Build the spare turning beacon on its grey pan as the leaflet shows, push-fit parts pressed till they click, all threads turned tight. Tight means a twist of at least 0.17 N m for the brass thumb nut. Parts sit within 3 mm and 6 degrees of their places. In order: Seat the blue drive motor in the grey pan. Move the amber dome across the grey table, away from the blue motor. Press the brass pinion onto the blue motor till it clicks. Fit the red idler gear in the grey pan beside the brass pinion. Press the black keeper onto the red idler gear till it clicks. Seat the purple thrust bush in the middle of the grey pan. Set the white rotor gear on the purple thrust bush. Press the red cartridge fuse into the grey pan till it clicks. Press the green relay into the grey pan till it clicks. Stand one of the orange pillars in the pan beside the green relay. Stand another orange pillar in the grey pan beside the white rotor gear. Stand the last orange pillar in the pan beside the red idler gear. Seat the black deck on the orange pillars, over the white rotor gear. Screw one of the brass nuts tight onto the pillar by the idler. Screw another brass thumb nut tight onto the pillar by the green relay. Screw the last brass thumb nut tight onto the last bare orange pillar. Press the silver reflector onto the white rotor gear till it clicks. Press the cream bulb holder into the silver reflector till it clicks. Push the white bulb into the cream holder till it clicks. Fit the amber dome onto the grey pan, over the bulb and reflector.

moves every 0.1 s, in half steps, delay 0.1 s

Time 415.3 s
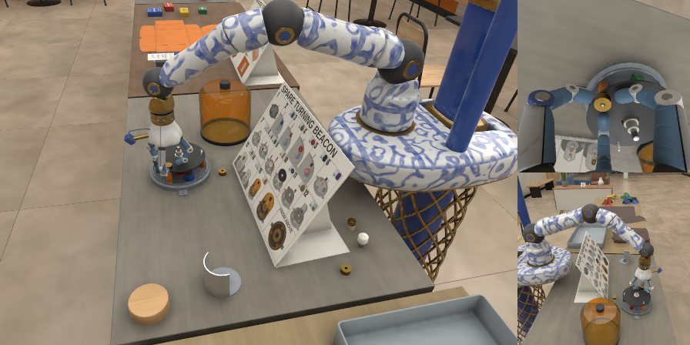C537 R442668475500600500496500600035t500475632i522513633m478513633e514567470

R500500500498390499500
R500498500500390500500
R500498500499390502500
R499502504498390499500
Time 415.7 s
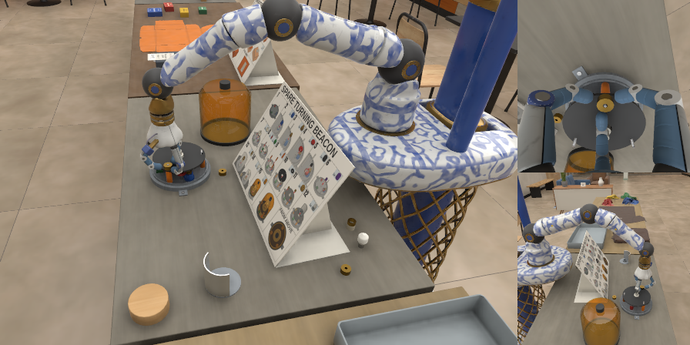C537 R443668474500600501424499565034t500475632i522513633m478511632e514566475

R499500502498390499500
R501500498498390499500
R503498499498390499500
R502500501500390500500
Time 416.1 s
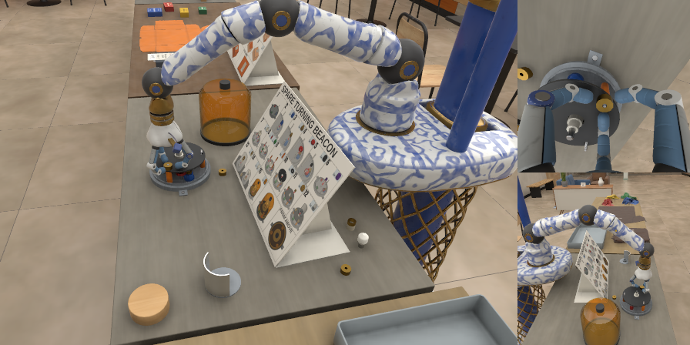C537 R442668475500600500401500488035t500475632i522513633m478513632e513566480

R500500500499390502500
R500500500499390502500
R500498500498390499500
R500498500500390500500
